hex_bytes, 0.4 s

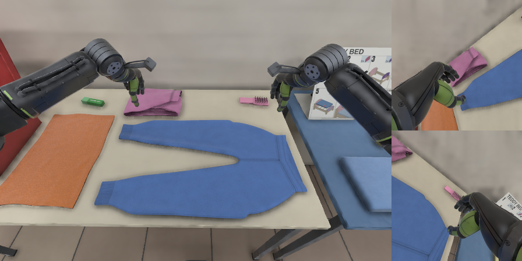R 276 413 502, 0 100 0, 1 0 100, 50, tips 15 15 125, 21 79 125, 4 79 125, -12 80 122, -28 82 109. L -200 414 529, 0 100 -1, -1 -1 -100, 50, tips 15 -14 124, 21 -79 125, 4 -79 125, -12 -80 122, -28 -81 109. Base. Head 0 48. Camera 612, 0 74 67, 100 0 0

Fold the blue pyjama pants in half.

8FF935B4C7FA7FF80E79A8008008008008008008008008008008008008008008006F4707B8A7FC7FD8127A2800800800800800800800800800800800800800800800800800800800800
